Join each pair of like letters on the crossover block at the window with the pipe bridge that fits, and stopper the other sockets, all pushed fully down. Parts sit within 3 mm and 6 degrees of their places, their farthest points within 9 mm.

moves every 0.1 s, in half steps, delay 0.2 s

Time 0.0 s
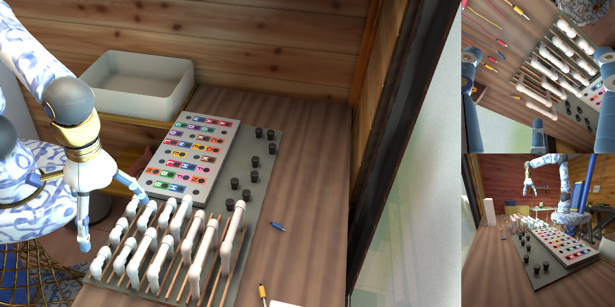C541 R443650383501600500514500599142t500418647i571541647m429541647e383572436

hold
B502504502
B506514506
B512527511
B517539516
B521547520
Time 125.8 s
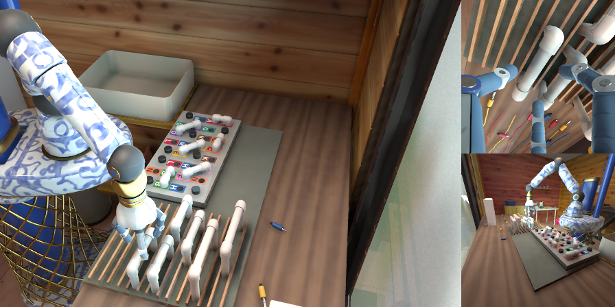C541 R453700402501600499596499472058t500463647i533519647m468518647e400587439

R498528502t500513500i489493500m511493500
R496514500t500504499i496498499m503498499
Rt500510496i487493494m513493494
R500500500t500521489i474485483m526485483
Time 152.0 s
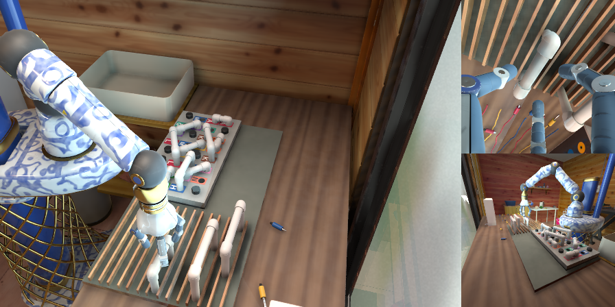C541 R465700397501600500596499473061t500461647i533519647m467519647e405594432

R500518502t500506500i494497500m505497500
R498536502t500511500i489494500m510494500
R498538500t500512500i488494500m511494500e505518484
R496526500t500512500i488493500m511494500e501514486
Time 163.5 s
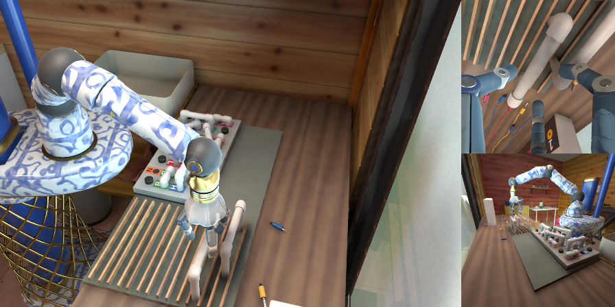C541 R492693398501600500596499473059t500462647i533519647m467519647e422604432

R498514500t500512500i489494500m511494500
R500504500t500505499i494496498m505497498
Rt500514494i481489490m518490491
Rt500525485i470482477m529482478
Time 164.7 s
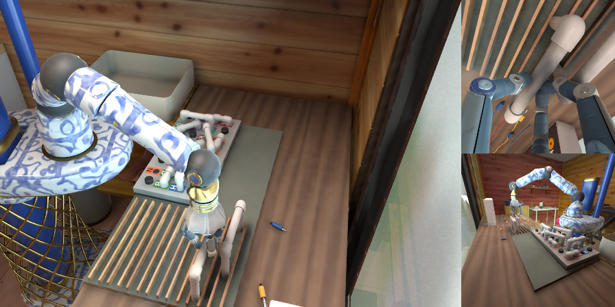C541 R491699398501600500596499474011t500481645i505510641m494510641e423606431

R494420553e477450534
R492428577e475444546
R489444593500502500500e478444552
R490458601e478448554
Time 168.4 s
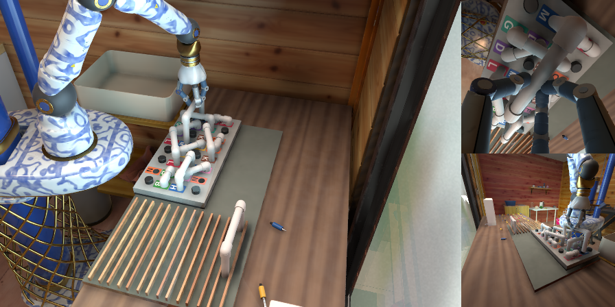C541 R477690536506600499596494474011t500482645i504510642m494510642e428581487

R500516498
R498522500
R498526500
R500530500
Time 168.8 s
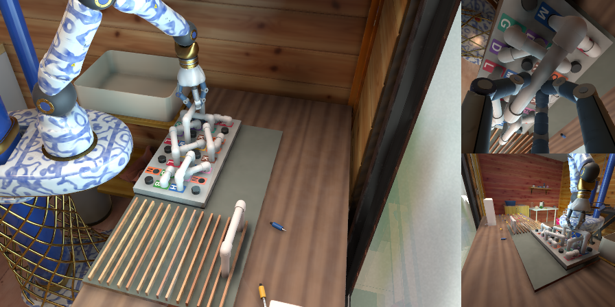C541 R477693535508600498596492475011t500482645i504510642m494510642e429581488

R500532500m525479476e524516500
R500524500
hold
hold
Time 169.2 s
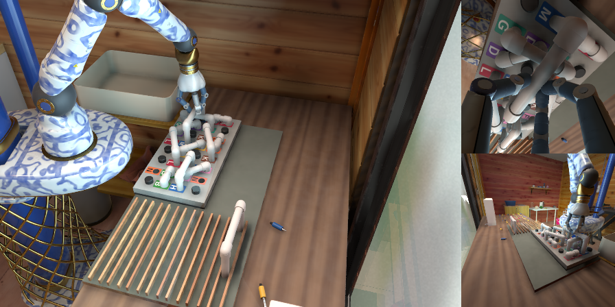C541 R477698536508600498596492475011t500482645i504511641m494510642e432583489

R500508498t500516492i487488490m514488490
R500502498t500499500i499500500m501500500
R500500498i501500500m499500500
Rt500499500i501501500m499501500
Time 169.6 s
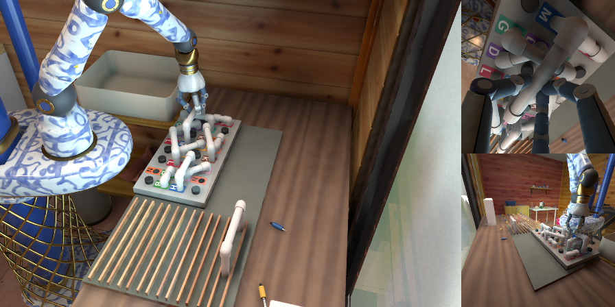C541 R477698536508600498596492475012t500482645i504511641m494511642e432583489

Rt500499500i501501500m499501500
Rt500498500i502501500m498501500
Rt500490500i514504502m489503502
Rt500485501i520507503m485505503
Rt500489501i520504504m484503503
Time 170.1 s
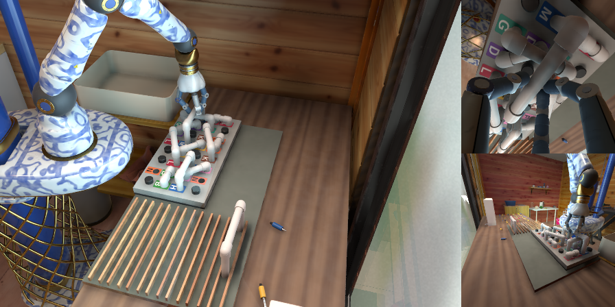C541 R477698535508600498596492475019t500478645i507513642m491513643e432583489

Rt500497501i512501503m489502502
R502496500t500499501i507500502m492501502
R503482492t500495500i507502500m491503501
R506464477i506502500
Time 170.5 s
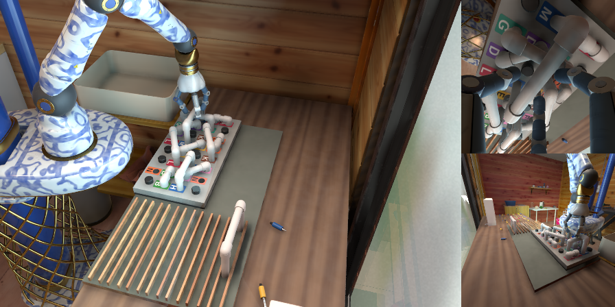C541 R477698535508600498596492475047t500467646i527517646m475516646e432583489

R514456449500500502500t500496500
R522456422
R525464408
R524472402500500502500
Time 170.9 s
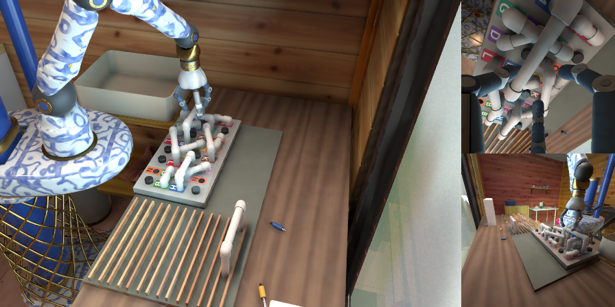C541 R479690528507600498596493475059t500462646i533519646m468519647e427581485

R526482402e483498459
R528488400500502502500
R528494400
R528498400
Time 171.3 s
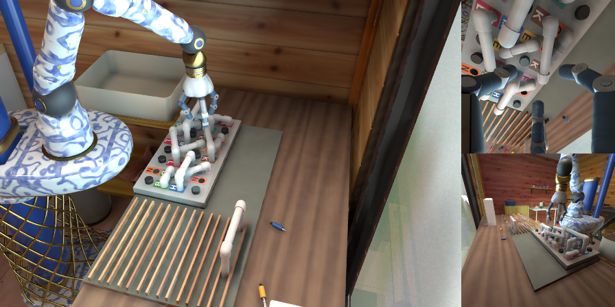C541 R485685506506600499597494475060t500462647i533519646m467519647e420578477

R528500400498500502500
R526500400
R526500400500500502500e506518453
R526500400e508522451
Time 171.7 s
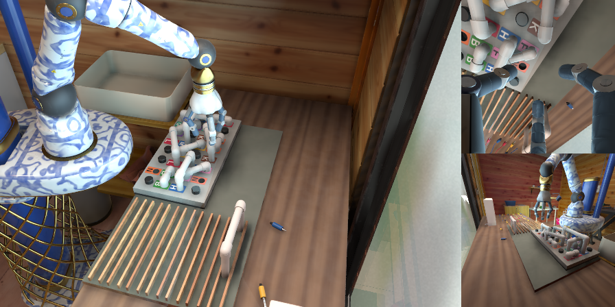C541 R491684484505600499596495474060t500462647i533519646m467519647e420580468

R528500400500502502500e511524455
R528500400e513526457
R528500400e513528457
R526500400e515532457
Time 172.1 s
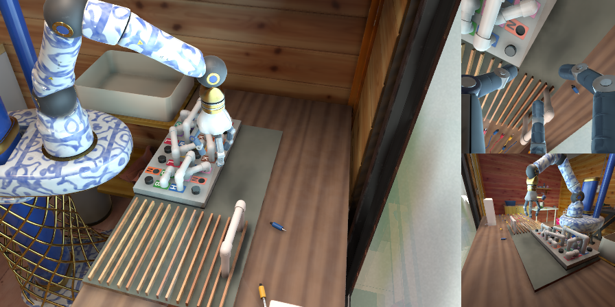C541 R497684462503600500596497474060t500462647i533519646m467519647e422584458

R526500402500500502500
R528500402
R528504402
R526510402498500500500
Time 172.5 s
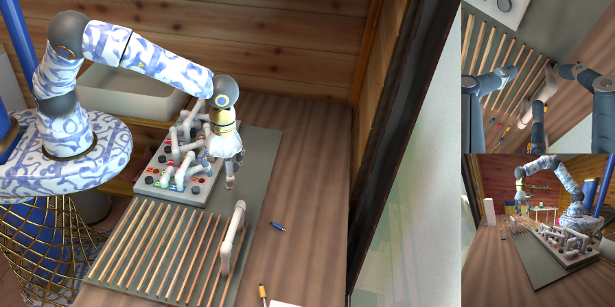C541 R502684440502600500596498473060t500462647i533519646m467519647e425591448

R525520408
R522528422498502500500
R514528449
R508526473500500500500
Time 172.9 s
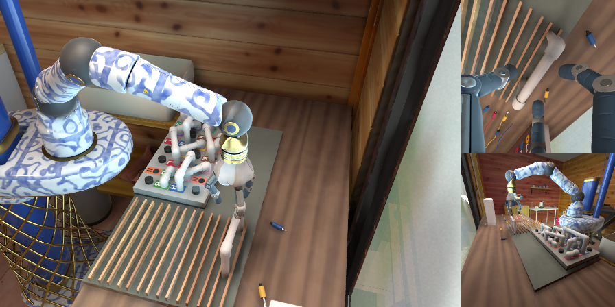C541 R508687419501600500596499473060t500462647i533519646m467519647e431602440

R503514490
R502506498
hold
hold
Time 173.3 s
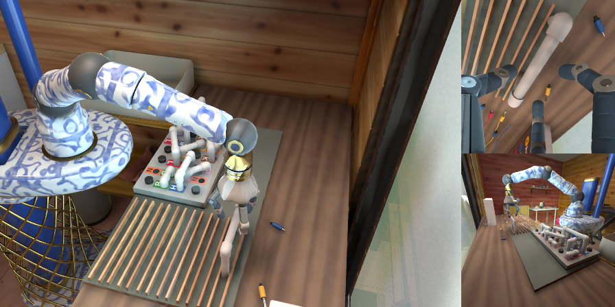C541 R509692413500600501596500473060t500462647i533519646m467519647e434608437

R498518502t500503500i498499500m502499500
R496536502t500508500i493496500m507496500e499512490
R496536502t500512500i490494500m510494500e499512488
R496526500t500512500i490494500m510494500
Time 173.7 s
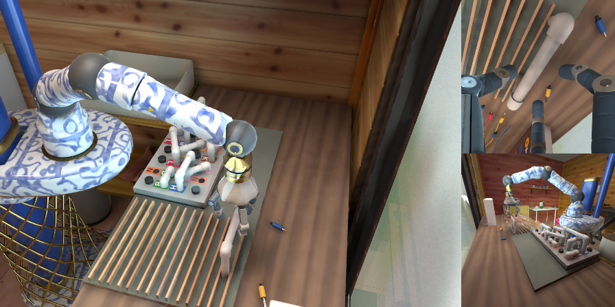C541 R509694414501600500596499473058t500463647i532518646m468519647e434609437

R498514500t500512500i490494500m511494500
Rt500511500i490494500m511494500
Rt500504498i494497498m506497498
Rt500514493i482490490m517490490
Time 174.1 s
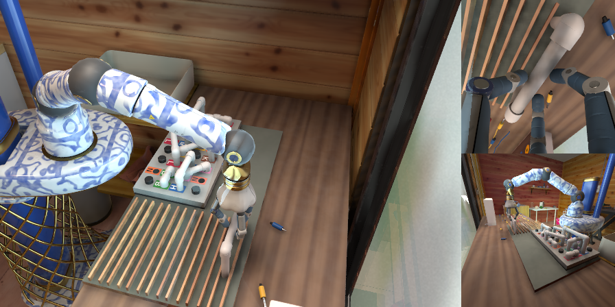C541 R509699414501600500596499473031t500478647i521512647m479512647e434611435

Rt500525484i471482477m529482477
Rt500531480i467480471m533479471
Ri476482478m524481478
Rt500531481i477481479m523480479
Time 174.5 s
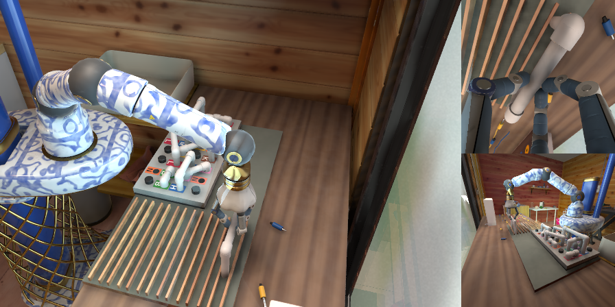C541 R509699414501600500596499473012t500480645i506509641m494509641e434611435

hold
Rm522480478
Ri477480478
hold
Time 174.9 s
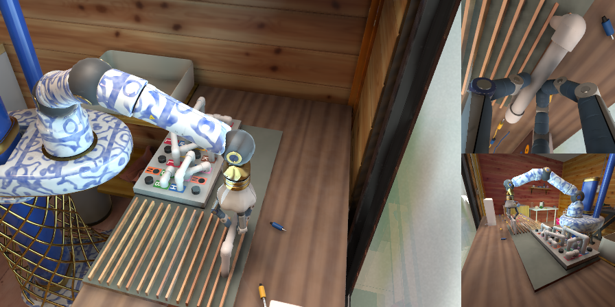C541 R509699414501600500596499473012t500481645i505510641m495510641e434611435

R500496500
R500478500
R496454504500498500500
R487432517498488500500
R479422534500478502500
R471430546500470502500
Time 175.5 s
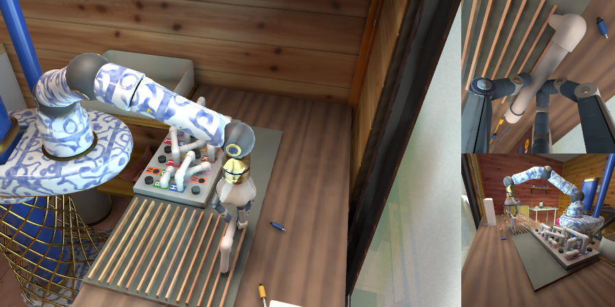C541 R508693414501600500597499475012t500482645i505510641m495510641e433608436

R466448551500466500500
R464460555500464500500
R464468555500462502500e461464515
R464476555502462502500
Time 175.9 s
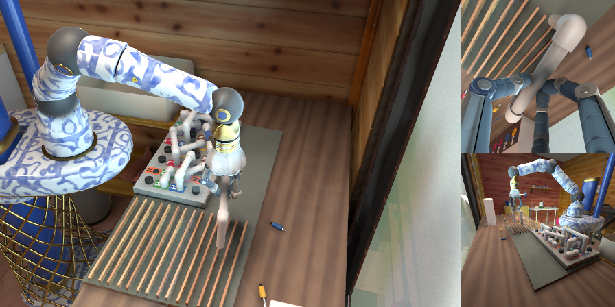C541 R502679424501600499600498497012t500482645i505510641m495510641e425597441

R464480555502464502500
R464482555502464502500
R466484555500462502500
R466488553500462500500
